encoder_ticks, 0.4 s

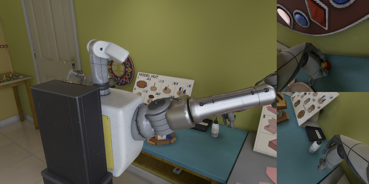R joints 105 95 -121 121 95 -26 5, 577 -401 97, 0 0 -100, 82 58 0, 8, tips 17 33 122, 18 68 124, 7 47 80, -11 44 71. L joints 73 61 -91 60 66 -49 69, 811 565 23, 0 1 -100, -79 -61 -1, 28, tips 15 -28 134, 25 -72 135, 7 -73 135, -11 -43 72. Torso joints 571. Base. Camera -507 -497 650, 81 48 -33, 50 -86 -3
3238,3133,673,3420,3126,1752,2101,8,17,33,122,18,68,124,7,47,80,-11,44,71,2884,2745,1010,2735,2795,1495,2836,28,15,-28,134,25,-72,135,7,-73,135,-11,-43,72,571,0,0,2048

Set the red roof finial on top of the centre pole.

3238,3133,673,3420,3126,1752,2101,8,17,33,122,18,68,124,7,47,80,-11,44,71,2883,2745,1010,2735,2795,1495,2836,17,16,-33,134,25,-66,135,7,-67,135,-11,-43,72,571,0,0,2048
